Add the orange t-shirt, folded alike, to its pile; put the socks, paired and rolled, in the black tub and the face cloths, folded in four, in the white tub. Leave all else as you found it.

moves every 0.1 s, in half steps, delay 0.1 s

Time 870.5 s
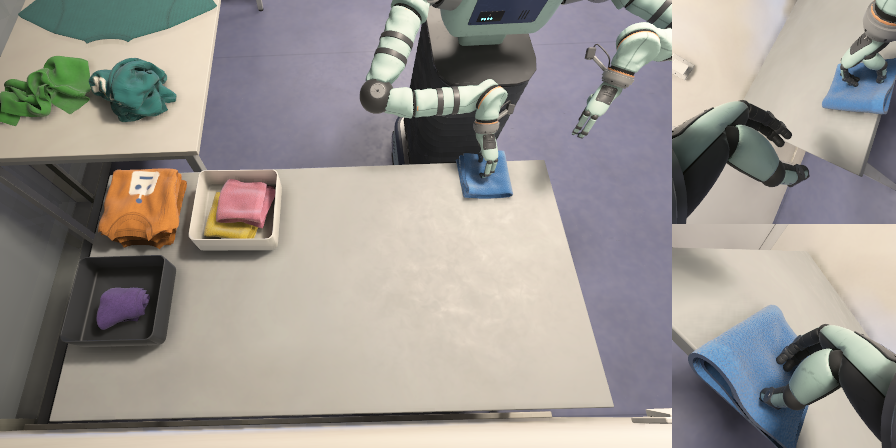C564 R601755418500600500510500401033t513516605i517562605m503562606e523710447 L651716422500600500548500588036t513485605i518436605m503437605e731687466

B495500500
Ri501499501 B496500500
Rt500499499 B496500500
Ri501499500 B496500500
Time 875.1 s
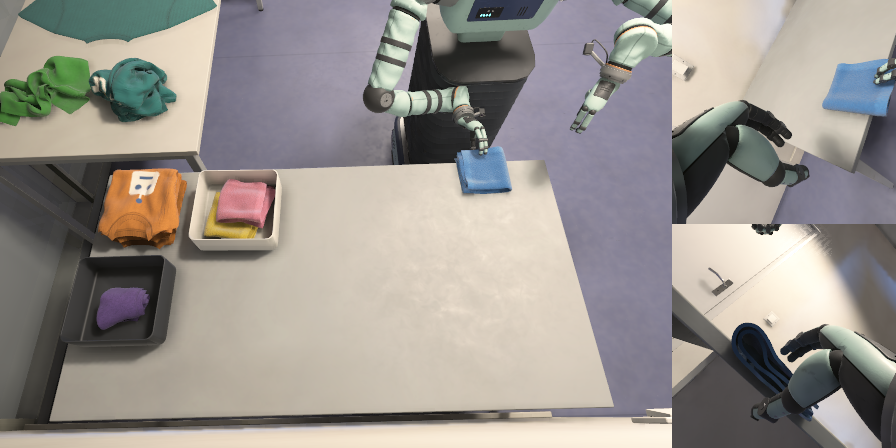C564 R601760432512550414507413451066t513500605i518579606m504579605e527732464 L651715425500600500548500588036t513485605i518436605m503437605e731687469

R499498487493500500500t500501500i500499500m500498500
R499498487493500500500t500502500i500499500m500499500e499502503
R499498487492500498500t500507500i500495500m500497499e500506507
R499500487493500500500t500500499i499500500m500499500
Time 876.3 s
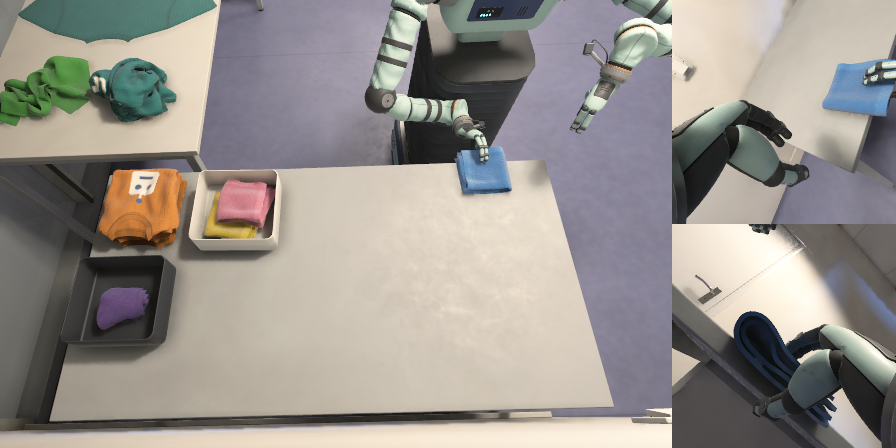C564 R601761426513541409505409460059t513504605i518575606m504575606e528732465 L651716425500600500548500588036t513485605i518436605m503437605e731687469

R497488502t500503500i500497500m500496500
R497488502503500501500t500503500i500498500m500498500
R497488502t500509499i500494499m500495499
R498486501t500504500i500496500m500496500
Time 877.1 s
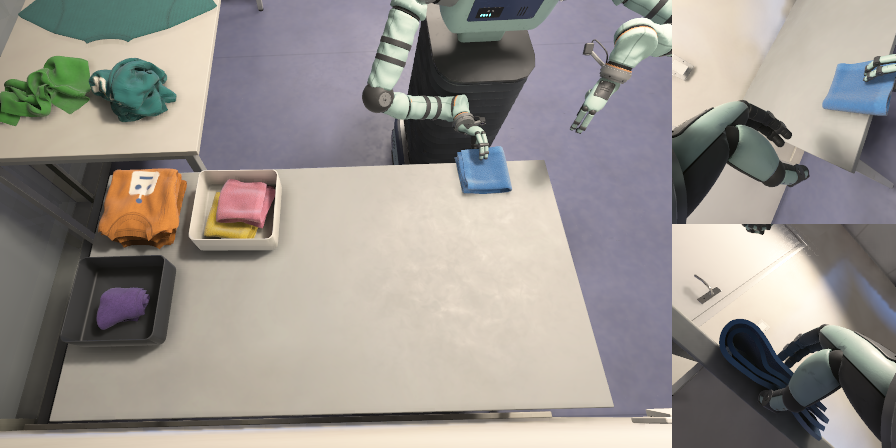C564 R601756427512542410506409458041t513514604i518566605m504568605e526730464 L651716425500600500548500588036t513485605i518436605m503437605e731687469

R498484501t500504500i500496500m500497500
R498486501t500498501i500499501m500498501
R499488503501500502500t500502500i500499500m499500500
R498490501t500499500m500498500
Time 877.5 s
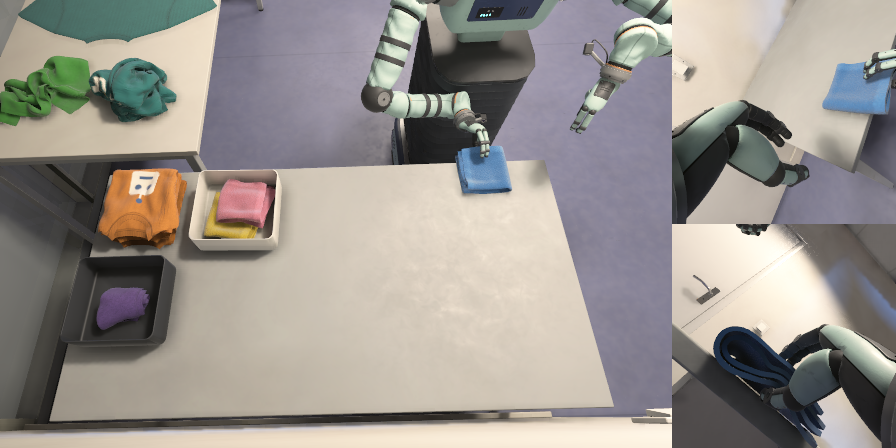C564 R600754427513543411506410457035t513516605i518563605m504565605e525729463 L651716425500600500548500588036t513485605i518436605m503437605e731687469

R499492498502500499500
R501494497502500499500i500499500m500497500
R500496496503500501500e503490489
R499496491t500501500
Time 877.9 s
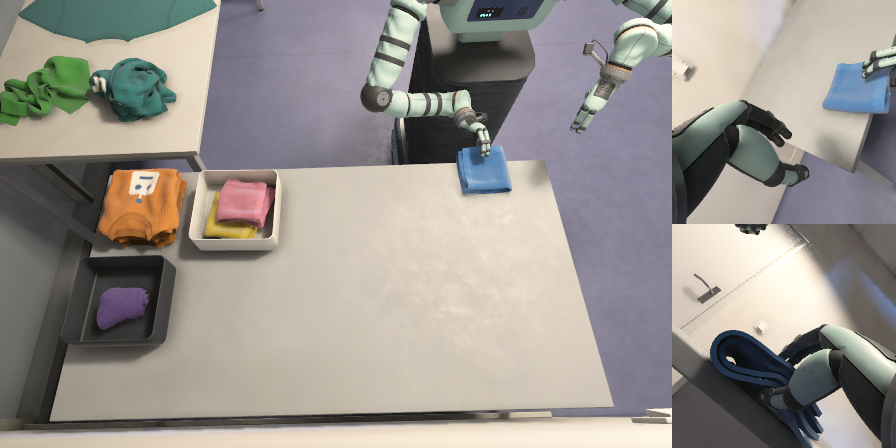C564 R601753426512544411506410456035t513516604i518563605m504564605e525729463 L651716425500600500548500588036t513485605i518436605m503437605e731687469

R500496488503500501500t500504500i500498500m500499500
R499496491t500501500i501500500
R499496494502500499500t500504500i500497500m500498500
R500498496t500501500i500498500m500497500
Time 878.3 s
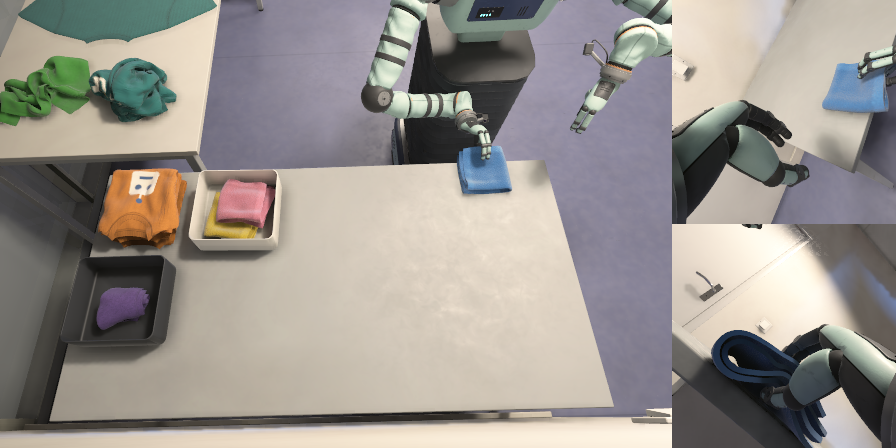C564 R601753424512546412506411454032t513517604i518562605m503562605e525727461 L651716425500600500548500588036t513485605i518436605m503437605e731687469

R499498498t500504500i499497500m500499500
R498498501t500501500i500498500m500498500
R499500503t500503500
R499502505501500502500t500508498i500495499m500496499
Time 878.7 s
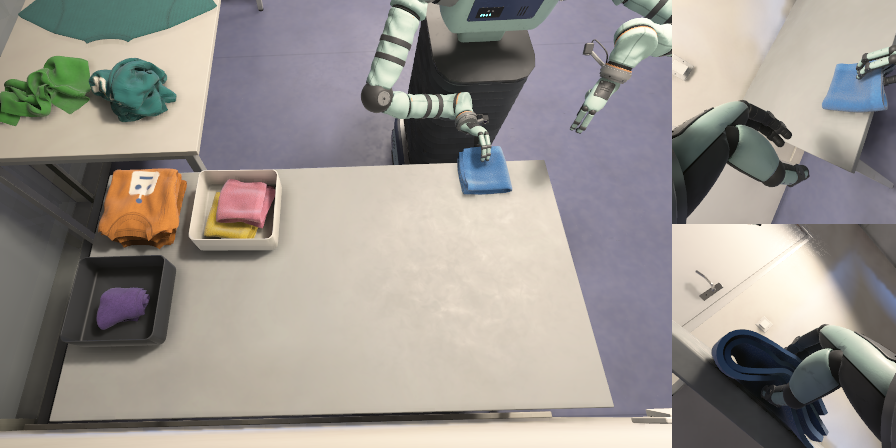C564 R600753423512546412506411454027t513520605i518559605m503560605e525727461 L651716425500600500548500588036t513485605i518436605m503437605e731687469

R499502505t500503500i500497500m500496500
R499502505t500504499i500497500m500498500
R500502504t500499501i500500501
R499502503t500501500i500499500
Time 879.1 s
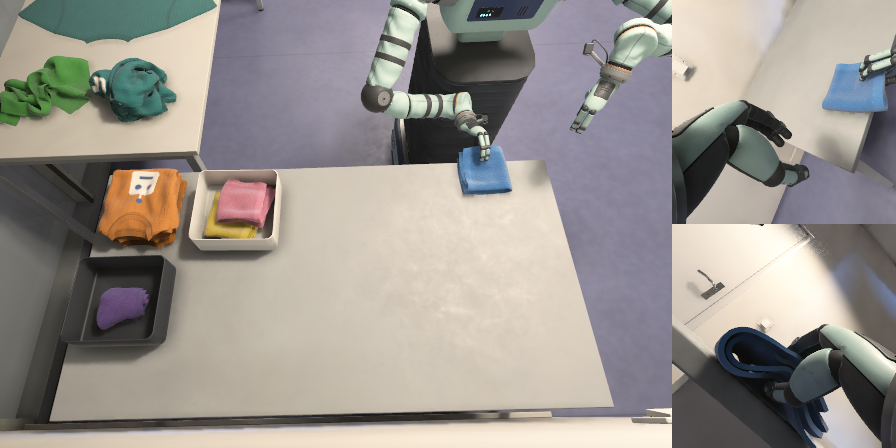C564 R600754424512547413507412454019t513524604i518555605m503557605e525727461 L651716425500600500548500588036t513485605i518436605m503437605e731687469

Rt501508498i500495498m500497499
Rt501516495i500489496m500494498
Rt501517494i499489496m500493498
R499498503
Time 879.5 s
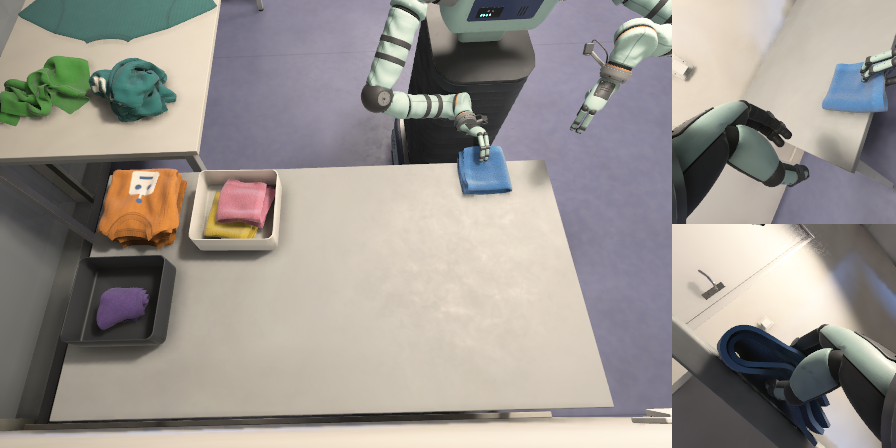C564 R600754424512547413507412454009t513530603i518551604m503553604e525727461 L651716425500600500548500588036t513485605i518436605m503437605e731687469

Rt501511496
R499498503i500491498m500497499
Rt501511496
Rt501512496m500496499
Ri500490497
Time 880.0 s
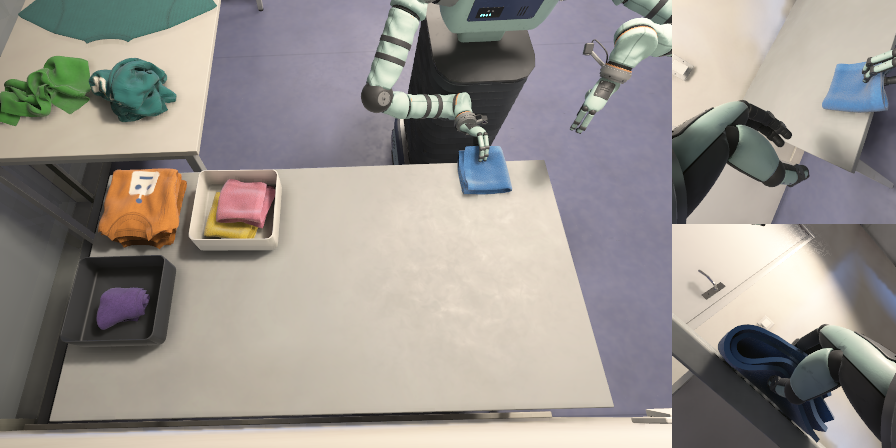C564 R600755424512547413507412454007t513531603i517551604m503552604e525728461 L651716425500600500548500588036t513485605i518436605m503437605e731687469

Rt502513495m500496499
Rt502514495m500495499
Ri499490497
hold
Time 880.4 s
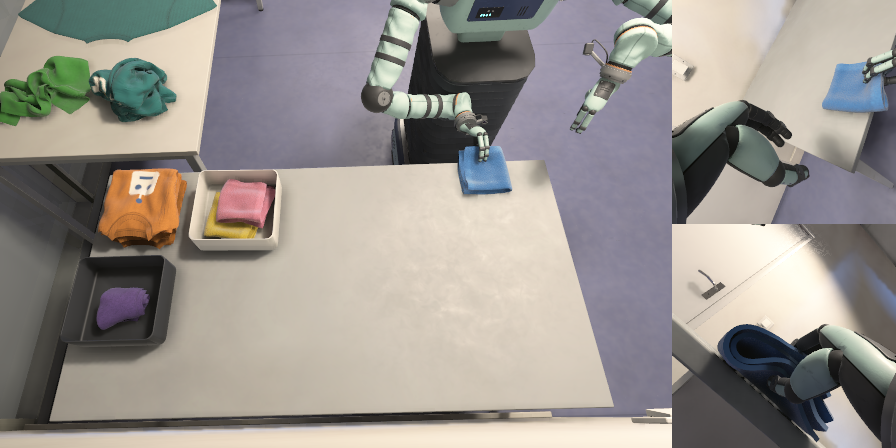C564 R600755424512547413507412454007t513531603i518550605m503550604e525728461 L651716425500600500548500588036t513485605i518436605m503437605e731687469

Ri499489496m501495498
Rt501515494
Ri500489496
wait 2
R499498503
hold
R497498502
R497498502
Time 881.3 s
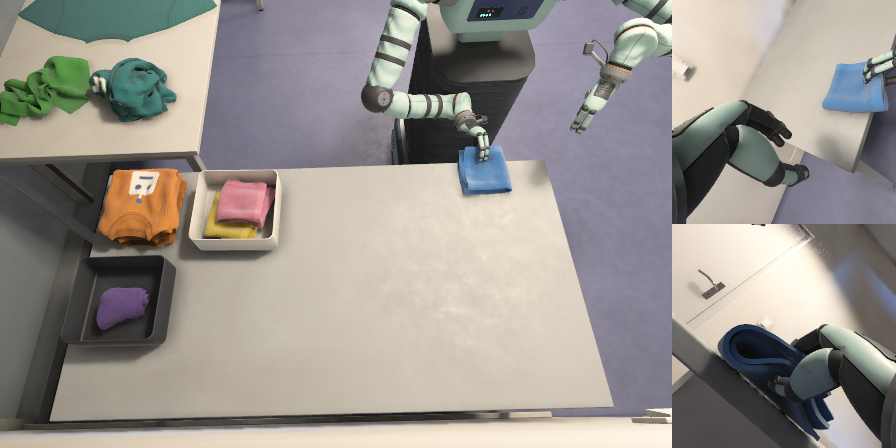C564 R600755424512547413507412454006t513531603i518550605m504550604e525728462 L651716425500600500548500588036t513485605i518436605m503437605e731687469

hold
hold
R500490500504500500500
R500484500507500500500
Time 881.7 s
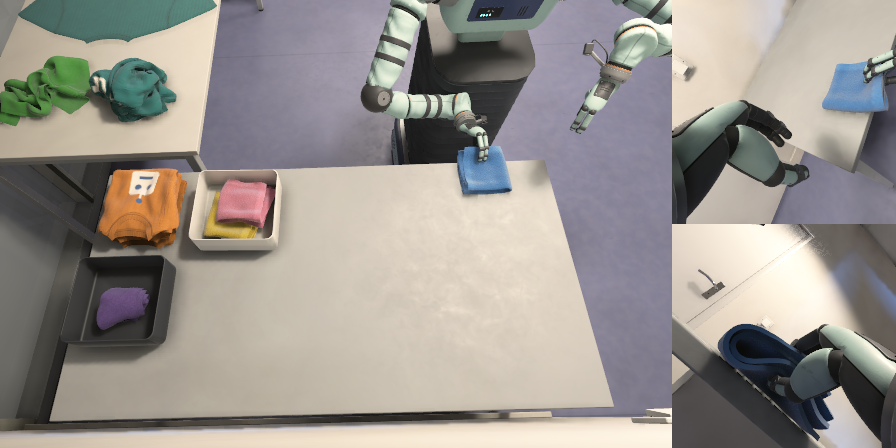C564 R600754424512548413507412452006t513531603i518550605m504550604e524727461 L651716425500600500548500588036t513485605i518436605m503437605e731687469

R499482498507500500500
R498480497508500502500
R497478495510500501500
R499476494509500499500e497480486
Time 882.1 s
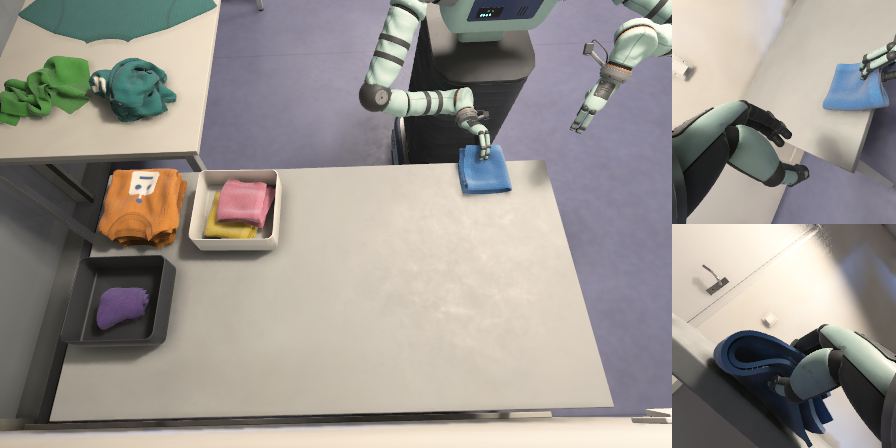C564 R600751423512554417507416446006t513531603i518550605m504550604e523725460 L651716425500600500548500588036t513485605i518436605m503437605e731687469

R499476494508500502500
R499476494508500502500
R498474492512500500500i499489496
R498472492514500501500
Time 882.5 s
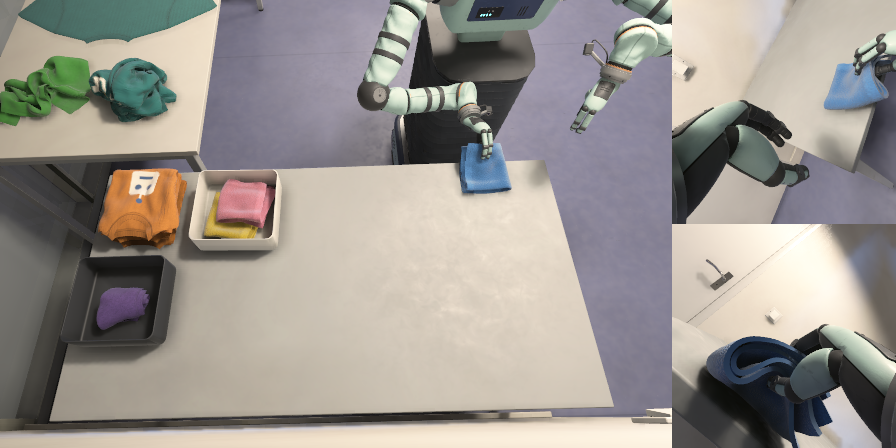C564 R600746421511561421508420440006t513531603i518550605m504550604e521720457 L651716425500600500548500588036t513485605i518436605m503437605e731687469

R497470490515500503500
R496470489515500503500
R496468489515500503500e491470484
R495466487515500503500e492466482
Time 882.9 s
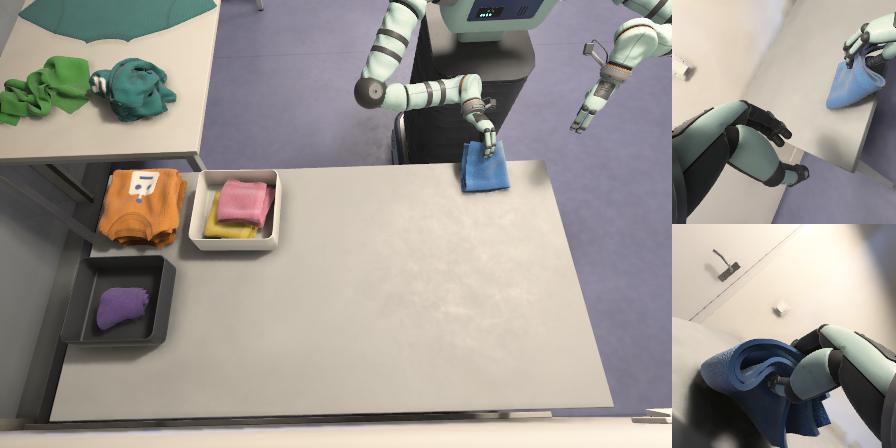C564 R599740419510570429510428431006t513530603i518549605m504549604e519715455 L651716425500600500548500588036t513485605i518436605m503437605e731687469

R494466485515500503500e491466484
R493466483515500503500e489466488
R491464484514500501500e489464488
R490464483514500501500t501516494
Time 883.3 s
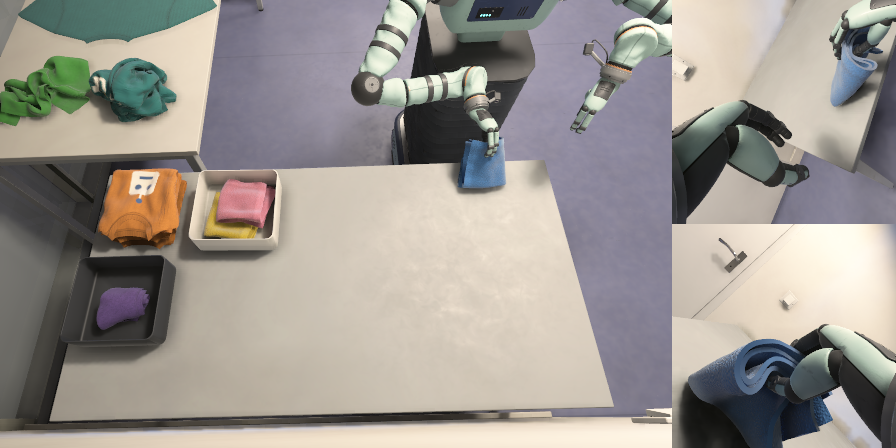C564 R598734415509578438511437423006t513530603i518549605m504549604e517708452 L651716425500600500548500588036t513485605i518436605m503437605e731687469

R490466483515500503500
R490466483515502503500
R491464484515500503500
R487462485514500501500
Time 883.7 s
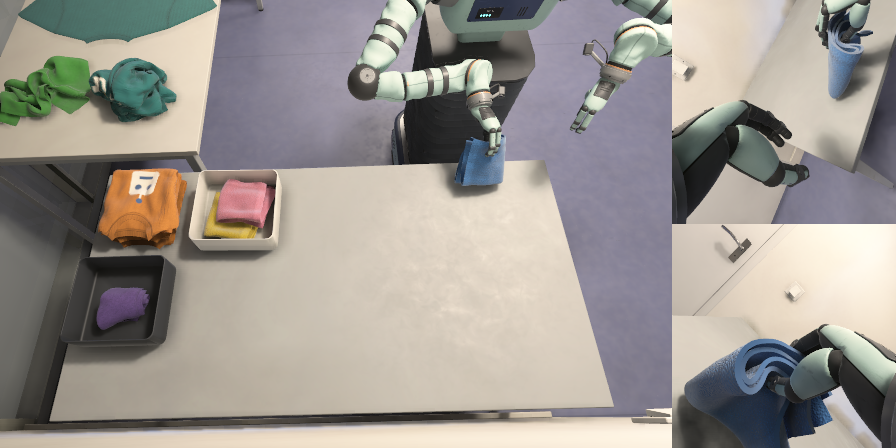C564 R596727411507585447512447416006t513530604i518549605m504549604e515700450 L651716425500600500548500588036t513485605i518436605m503437605e731687469

R484462484513500502500e485450495
R480460481513500502500
R479460480513500502500
R477462481513500502500
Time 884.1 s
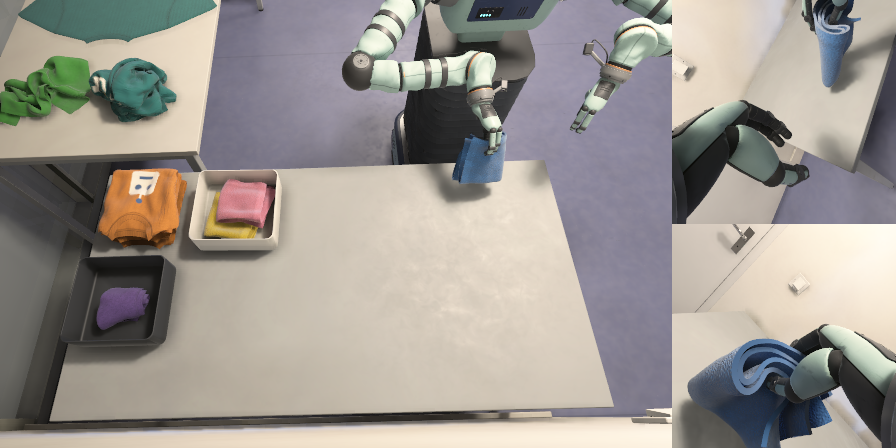C564 R592719407506590456512456411006t513530604i518549604m504549604e511690450 L651716425500600500548500588036t513485605i518436605m503437605e731687469

R476464482515500503500m500496499
R474464483515500503500
R473466481513500502500
R471470482512500500500t502518493i499490496
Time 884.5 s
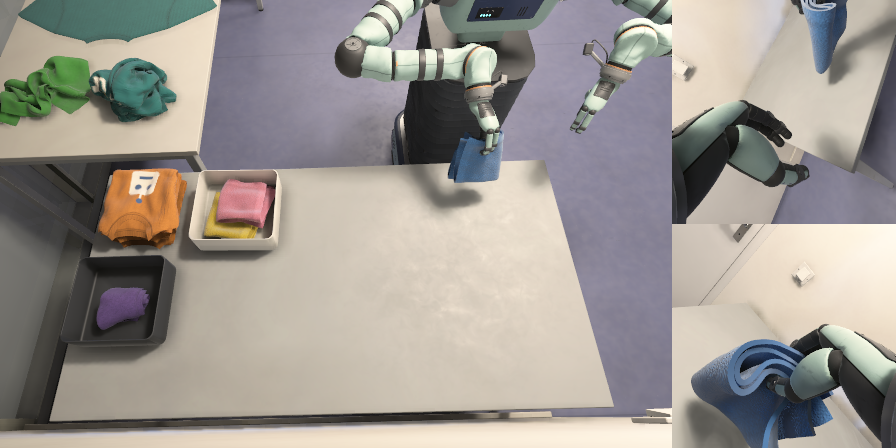C564 R586712403505594466513466407006t513529604i518548604m504548604e507681452 L651716425500600500548500588036t513485605i518436605m503437605e731687469

R468472481507500500500
R465476483503502501500
R462478482503502501500
R460478482
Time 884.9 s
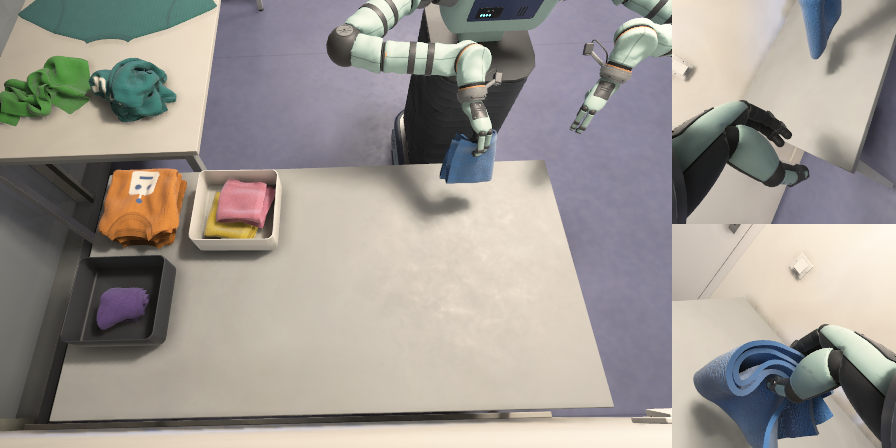C564 R579708399504595470513470405006t513529604i517548604m504548604e502676456 L650716425500600500548500588036t513485605i518436605m503437605e731687469

R455478482
R453480483
R452482484501502502500
R451480482
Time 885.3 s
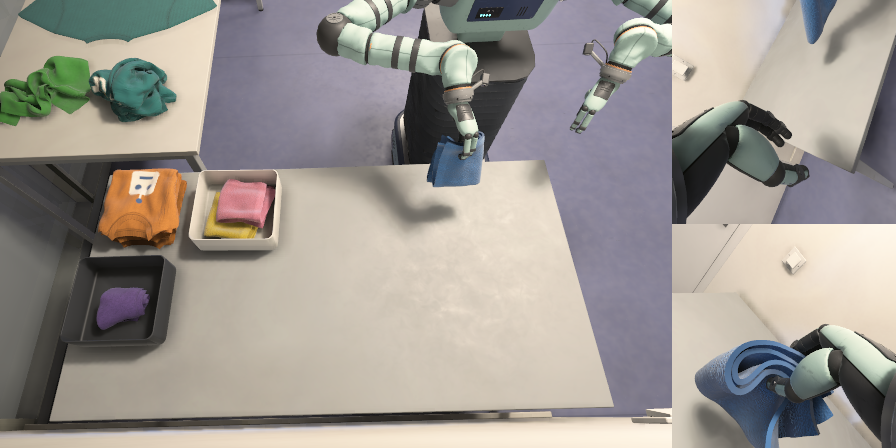C564 R568704394504596471512471405006t513529604i517548604m504548604e496673462 L650715425500600500548500588036t513485605i518436605m503437605e731687469

R452482484
R452486484502500499500
R453488486503502501500e483484523
R454488487
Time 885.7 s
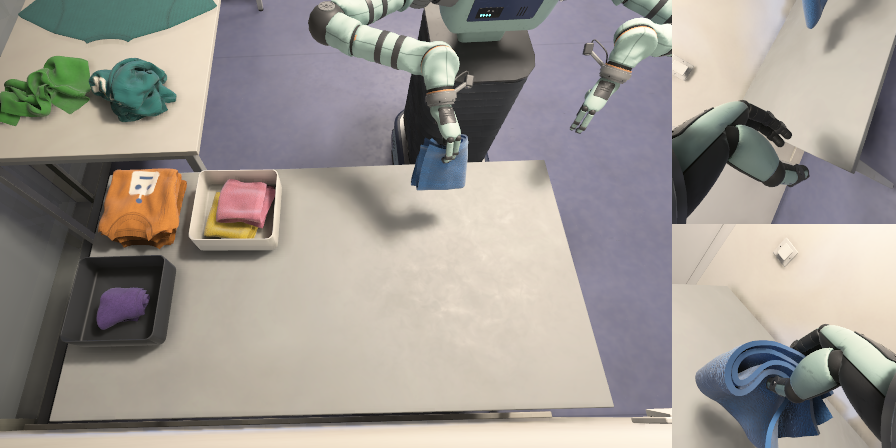C564 R558701390503596472512472405006t513529604i517548604m504548604e492670468 L650716425500600500548500588036t513485605i518436605m503437605e731687469

R454488487m500496498
R455490489497500499500
R456492491
R456492491497502499500m500496499
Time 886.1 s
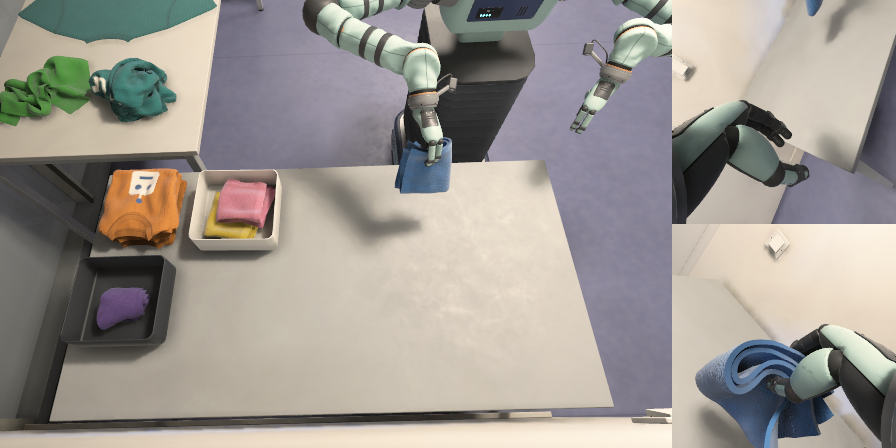C564 R547700387504596471511471405006t513529604i517548604m504548604e488668474 L650715425500600500548500588036t513485605i518436605m503437605e731687469

R456492491497502499500
R457492490
R457492490496500500500t502518493
R456492491496502500500
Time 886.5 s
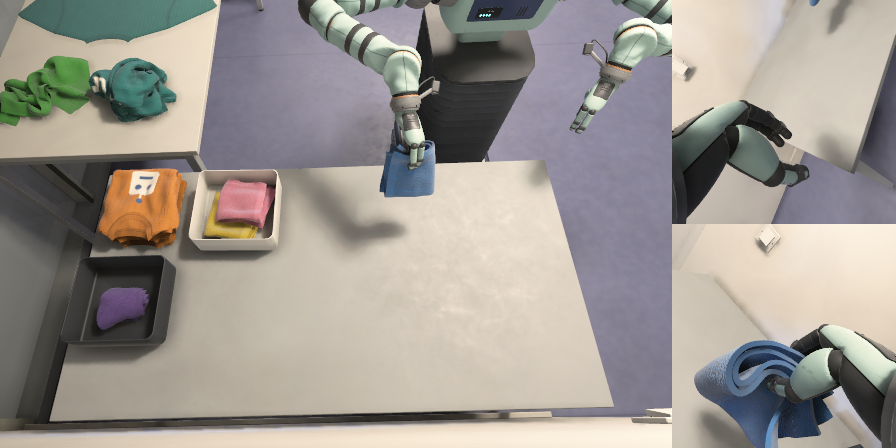C564 R538699385504595469511469406006t513529604i517548604m504548604e486667478 L650716425500600500548500588036t513485605i518436605m503437605e731687469

R455494494
R455494494497502499500
R457496493496500500500
R460496495
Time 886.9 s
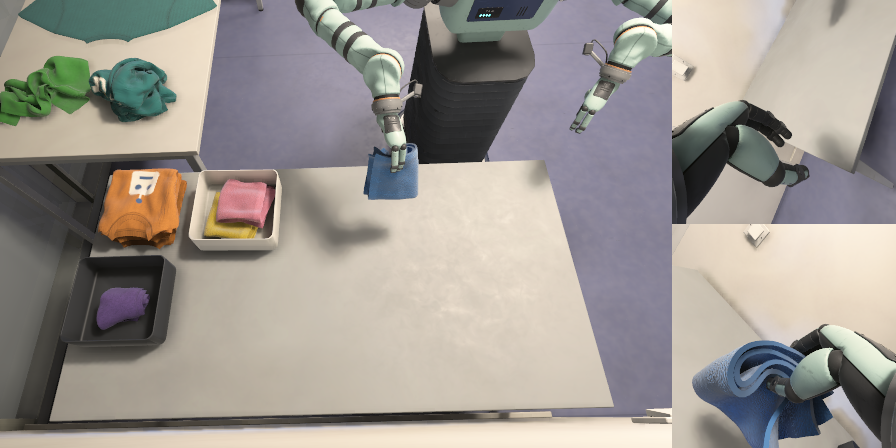C564 R527698383504594467510466406006t513529604i517548604m504548604e484666483 L650715425500600500548500588036t513485605i518436605m503437605e731687469

R477496500498502501500
R492496502
hold
hold
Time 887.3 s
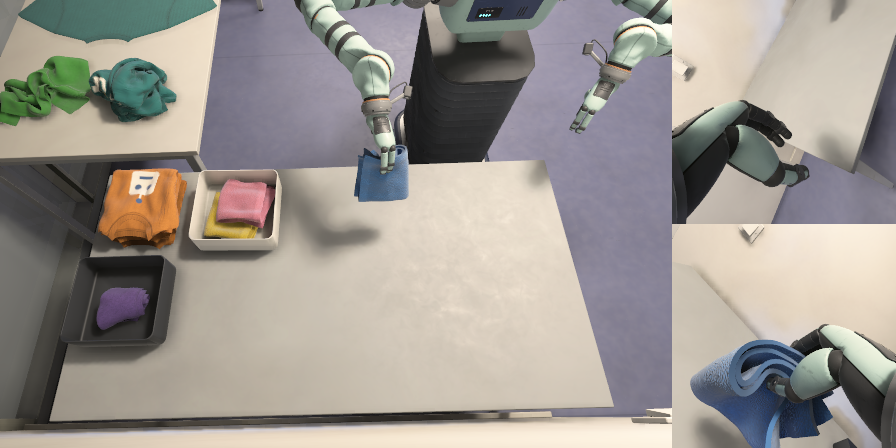C564 R524698382503594466509466406006t513529604i517548604m504548604e484665484 L650715425500600500548500588036t513485605i518436605m503437605e731687469

hold
hold
hold
R504496502
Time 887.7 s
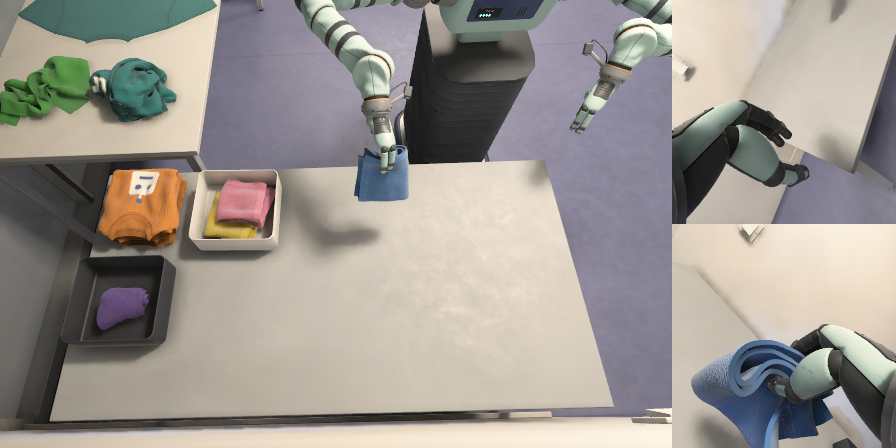C564 R524698382503594466509466406006t513529604i517548604m504548604e484665484 L650715425500600500548500588036t513485605i518436605m503437605e731687469

hold
R501496502500498500500
R501496502
hold
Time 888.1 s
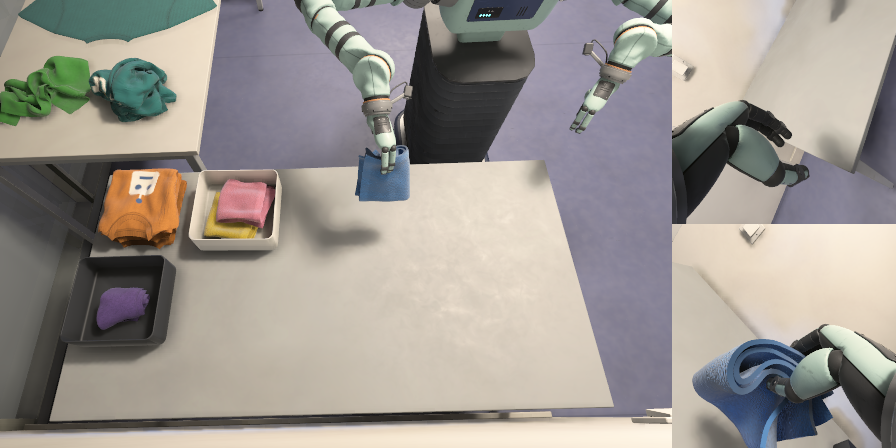C564 R524698382503594466510466407006t513529604i517548604m504548604e484665484 L650715425500600500548500588036t513485605i518436605m503437605e731687469

B500498500
B501491500
B501482500
B502471500
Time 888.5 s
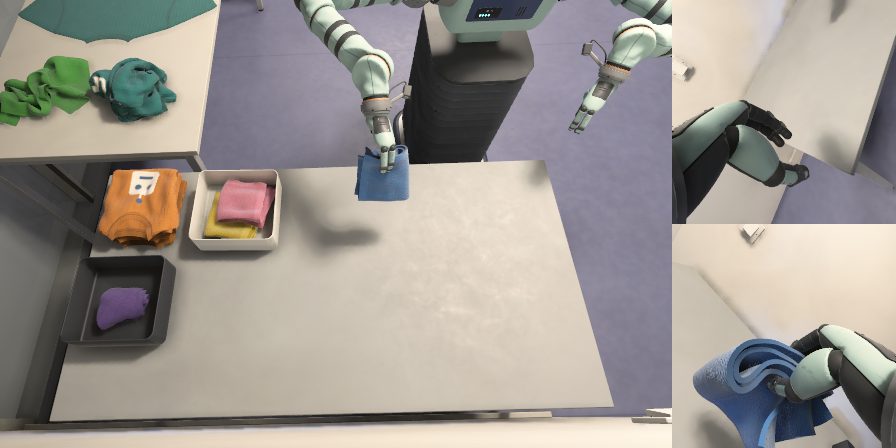C564 R523697382503594466510466407006t513529604i517548604m504548604e482665484 L649716425499600500548500588036t513485605i518436605m503437605e729687469

B503462500
B503453501
B503446501
B504441500
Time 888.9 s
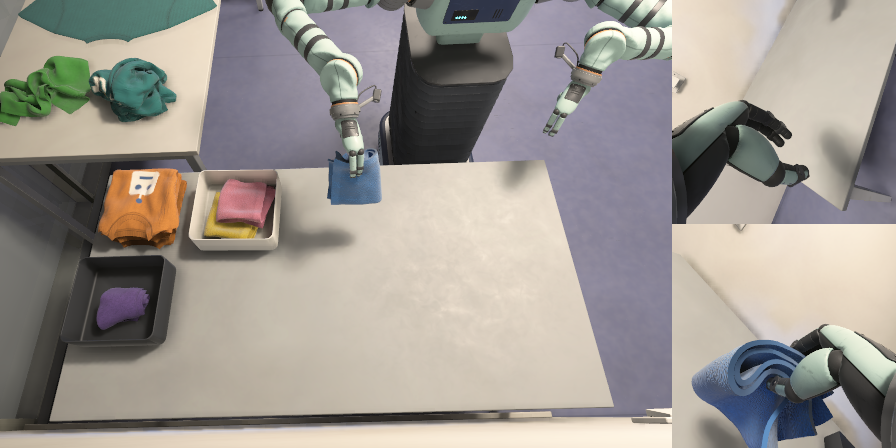C564 R501698380503594466510466407006t513529604i517548604m504548604e460665481 L627716423500600500548500588036t513485605i518436605m503437605e707687467

B505437500
B505434500
B505434501
B504434501
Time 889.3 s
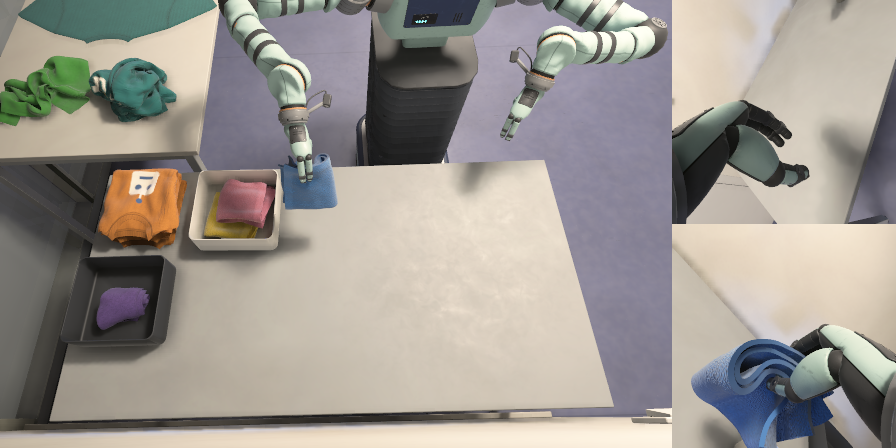C564 R473698376504594466510466407006t513529604i517548604m504548604e432665478 L598716420500600500548500588036t513485605i518436605m503437605e679687464

B504437500
B504441500
B504447500
B503454500
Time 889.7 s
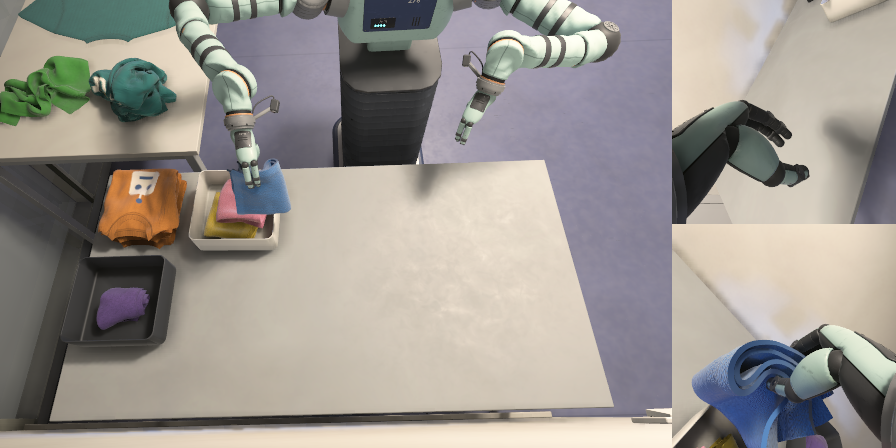C564 R446698374504594466510466407006t513529604i517548604m504548604e406665476 L572715418500600500548500588036t513485605i518436605m503437605e653687462

B503462500
B502471500
B501481500
B501492500
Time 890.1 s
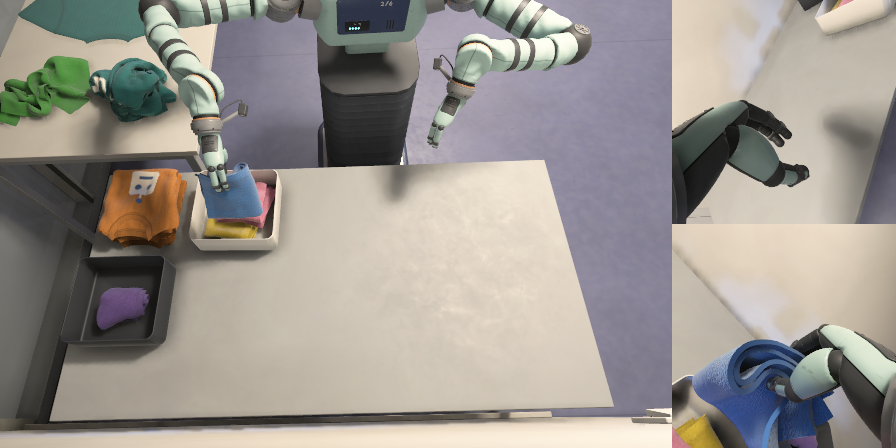C564 R433698373504594466510466407006t513529604i517548604m504548604e392665474 L558715416500600500548500588036t513485605i518436605m503437605e640687461

hold
hold
hold
hold
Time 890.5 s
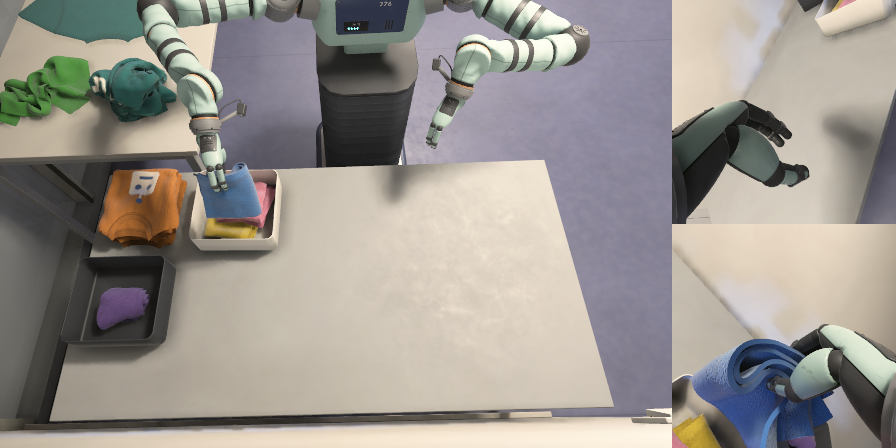C564 R434698372503594466510466407006t513529604i517548604m504548604e392665474 L559716416500600500548500588036t513485605i518436605m503437605e639687460

hold
hold
hold
hold
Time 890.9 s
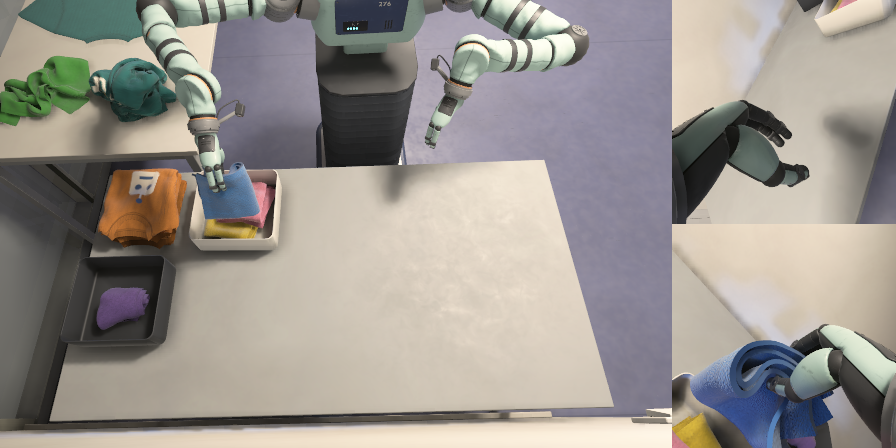C564 R433698373504594466510466407006t513529604i517548604m504548604e392665474 L558715416500600500548500588036t513485605i518436605m503437605e639687460

hold
hold
hold
hold
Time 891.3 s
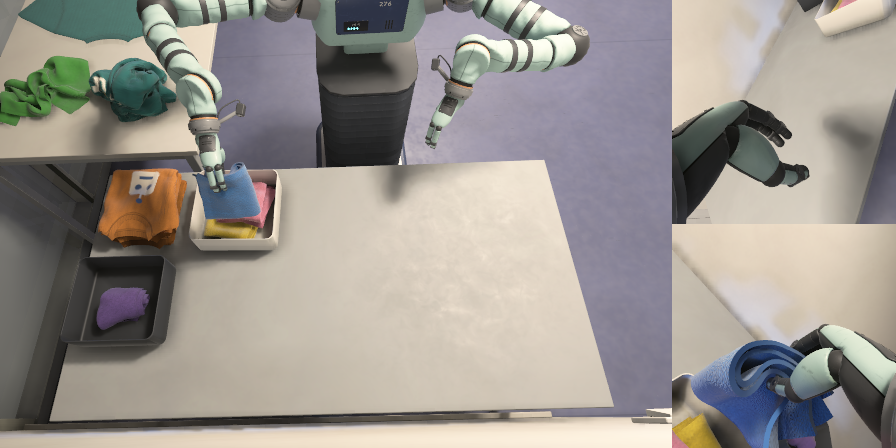C564 R433698373504594466510466407006t513529604i517548604m504548604e392665474 L559715416500600500548500588036t513485605i518436605m503437605e639687460

hold
hold
hold
hold
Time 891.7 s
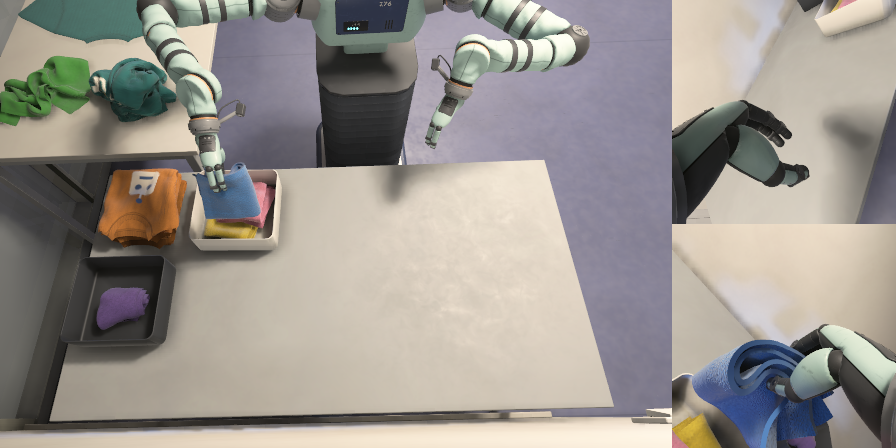C564 R433698373504594466510466407006t513529604i517548604m504548604e392665474 L559715416500600500548500588036t513485605i518436605m503437605e639687460

hold
hold
hold
hold
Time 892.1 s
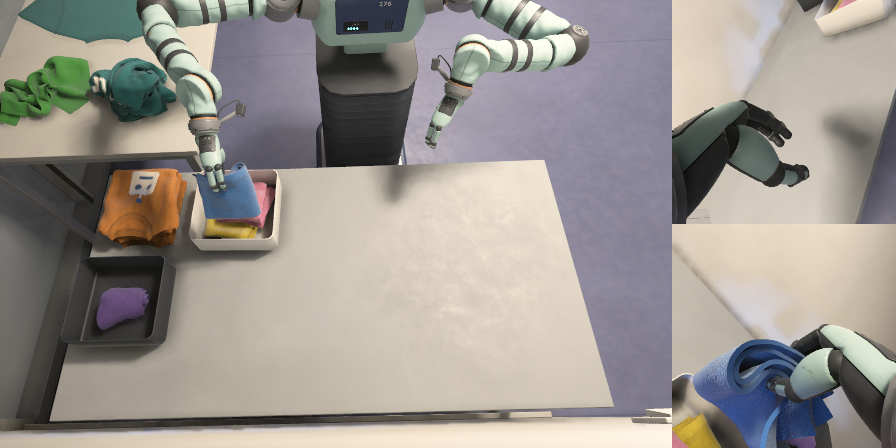C564 R433698373504594466510466407006t513529604i517548604m504548604e392665474 L559715416500600500548500588036t513485605i518436605m503437605e639687460

hold
hold
hold
hold
hold
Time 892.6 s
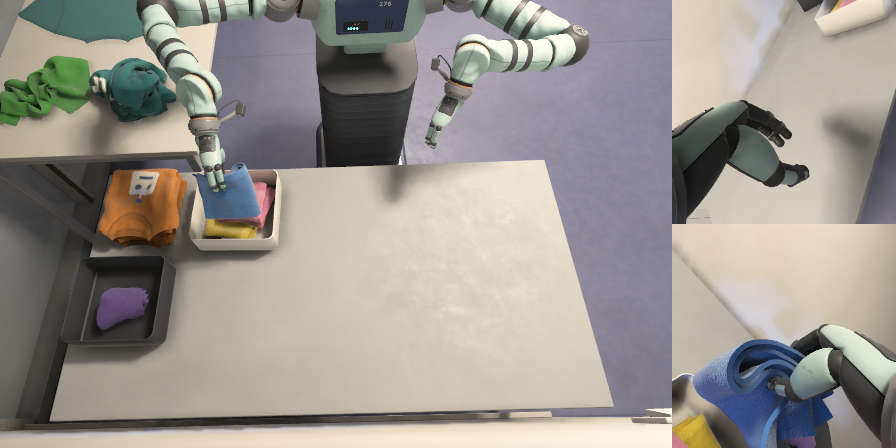C564 R433698373504594466510466407006t513529604i517548604m504548604e392665474 L559715416500600500548500588036t513485605i518436605m503437605e639687460

hold
hold
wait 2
R497508499497500499500
R494522494
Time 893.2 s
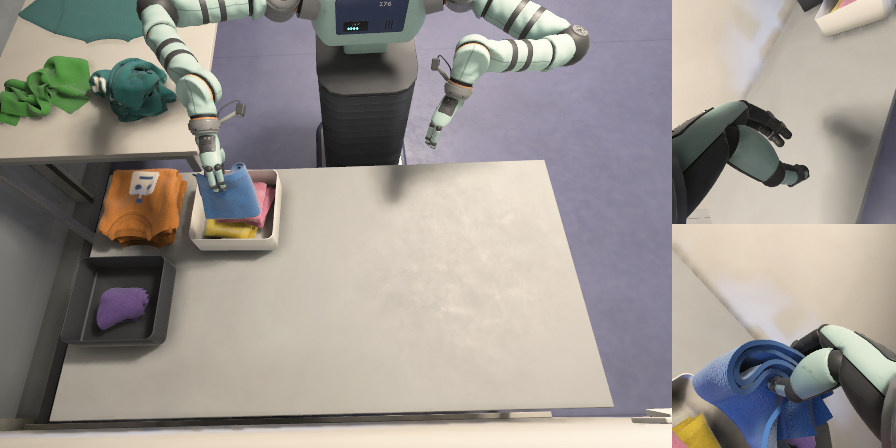C564 R433698372504594466510466407006t513529604i517548604m504548604e392666474 L559715416500600500548500588036t513485605i518436605m503437605e639687460

R493526492496502500500
R493526492496502500500
R494524494496500500500
R494524497495500499500
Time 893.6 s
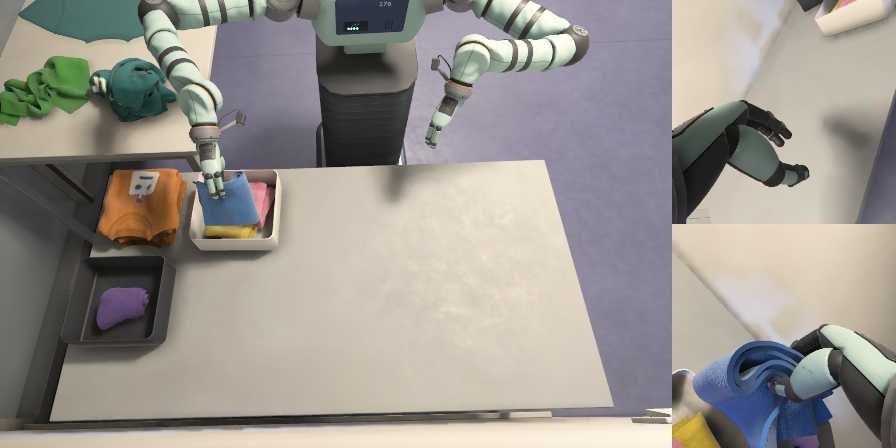C564 R431704370504593463509463408006t513530604i517548604m504548604e392668474 L559716416500600500548500588036t513485605i518436605m503437605e639687460

R494522497495502499500i500489496
R496522498496502500500
R496522498496500500500
R497520499496500500500
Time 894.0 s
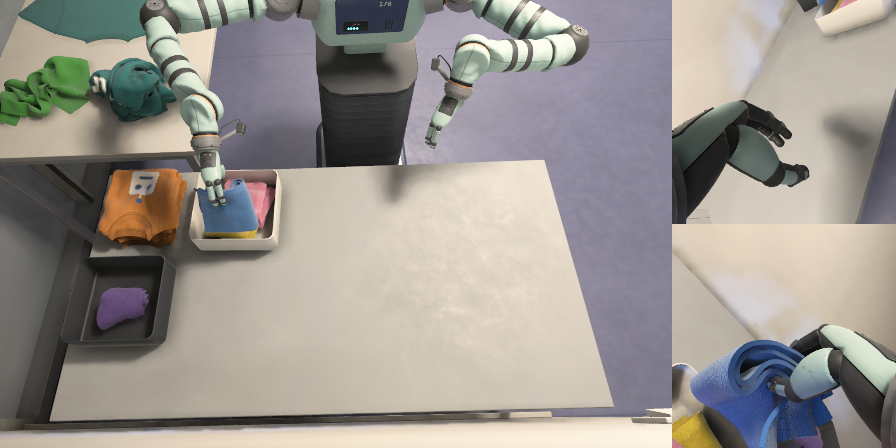C564 R430710369504591460509459409006t513530604i518548605m504548604e392672473 L559715416500600500548500588036t513485605i518436605m503437605e639687460

R498520501496502500500
R499518503496502500500
R499520503496500500500
R501520502496500500500
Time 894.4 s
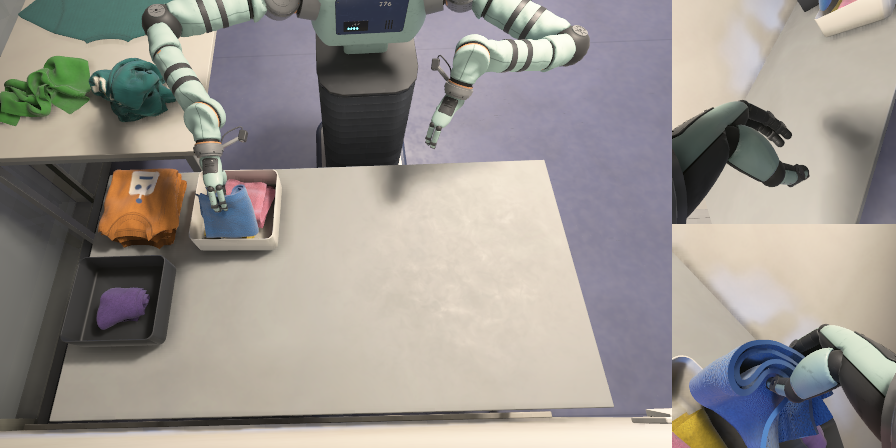C564 R429716369503590457508457410006t513530604i518548605m504548604e391675474 L559715416500600500548500588036t513485605i518436605m503437605e639687460

R501518502
R499518503497500499500
R499516503497500499500
R502512503496500500500
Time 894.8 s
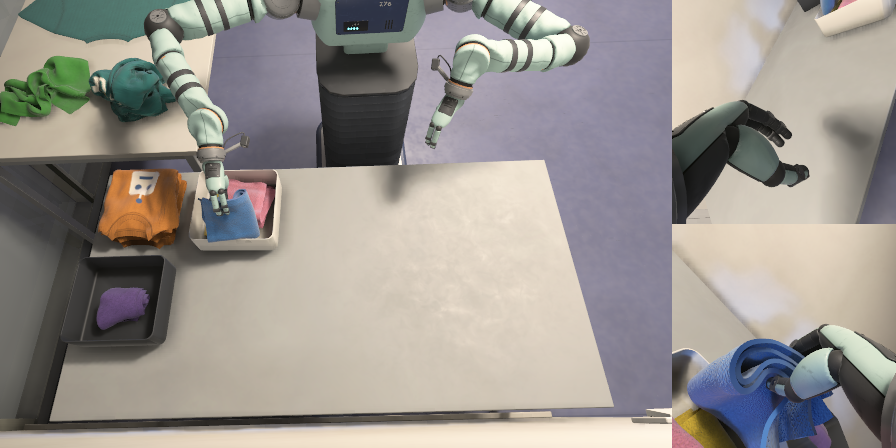C564 R429720368504589455508455411006t513530604i518548605m504548604e391678474 L559715416500600500548500588036t513485605i518436605m503437605e639687460

R501510506m500495498
R500508512
R500506516
R500504521
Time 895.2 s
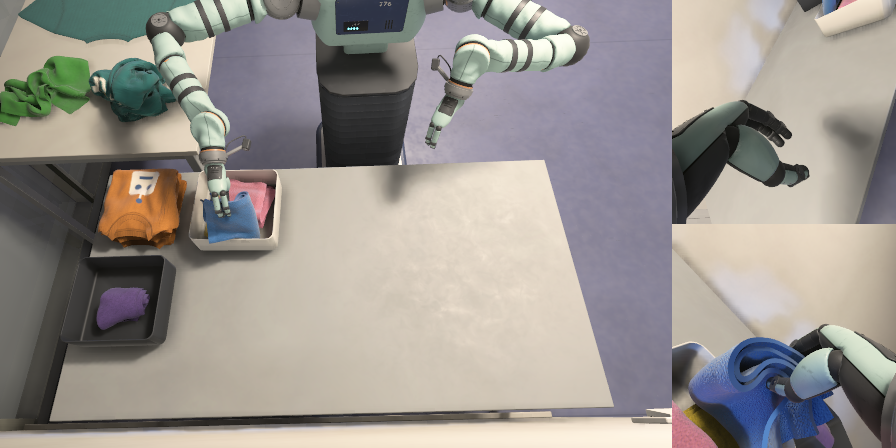C564 R429723370504588453508453412006t513530604i518548605m503548604e391680475 L559715416500600500548500588036t513485605i518436605m503437605e639687460

R500504523
R501506525
R500506523502500499500
R499506522504500500500
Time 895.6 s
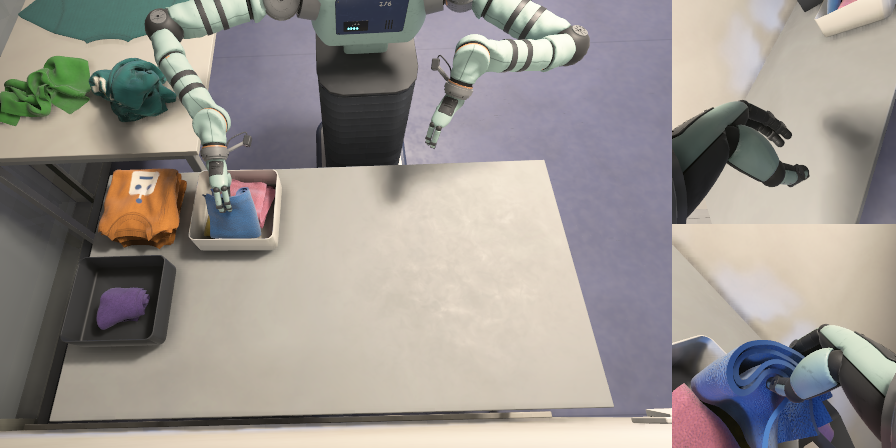C564 R429725374504588453508453412006t513530604i518548605m503548604e389679479 L559715416500600500548500588036t513485605i518436605m503437605e639687460

R501506522504500500500
R500506523504500500500
R498506524505500501500
R500504523505500501500
